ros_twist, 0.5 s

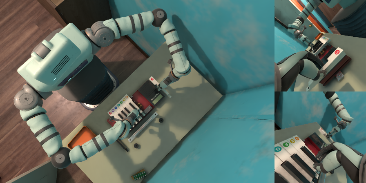R 488 77 97, -1 5 -100, 0 100 5, 14, tips 13 26 104, 20 52 105, 5 52 105. L 487 305 86, 0 -15 -99, 1 99 -15, 8, tips 13 -29 104, 20 -50 105, 5 -50 104. Base. Camera 499 70 1208, -8 10 -99, 71 71 1

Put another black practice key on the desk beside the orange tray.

right_twist: {linear: {x: -0.019, y: 0.047, z: -0.046}, angular: {x: 0.00, y: 0.00, z: 0.00}}
right_gripper: {position: 0.014}
right_thumb: {thumb_x: 0.000, thumb_y: 0.000, thumb_z: 0.000}
right_index: {index_x: 0.000, index_y: 0.000, index_z: 0.000}
right_middle: {middle_x: 0.000, middle_y: 0.000, middle_z: 0.000}
left_twist: {linear: {x: 0.019, y: 0.095, z: -0.102}, angular: {x: 0.00, y: 0.00, z: 0.00}}
left_gripper: {position: 0.000}
left_thumb: {thumb_x: 0.000, thumb_y: 0.000, thumb_z: 0.000}
left_index: {index_x: 0.000, index_y: 0.000, index_z: 0.000}
left_middle: {middle_x: 0.000, middle_y: 0.000, middle_z: 0.000}
cmd_vel: {linear: {x: 0.000, y: 0.000}, angular: {z: 0.000}}
